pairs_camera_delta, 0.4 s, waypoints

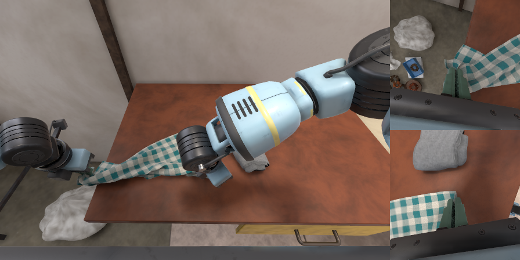R 75 124 516, 35 42 84, 49 68 -55, 3. L -321 121 509, -2 48 88, 100 1 1, 4. Base. Head 0 50. Camera 1344, 0 -64 -77

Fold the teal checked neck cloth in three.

R: position x=+0 y=+55 z=-17 rotation rx=-2.1 ry=-0.8 rz=+0.8 grip=+3 | L: position x=+0 y=+54 z=-17 rotation rx=-2.0 ry=+0.0 rz=+0.0 grip=-2 | base forward=+0 left=+0 turn_left=+0.0
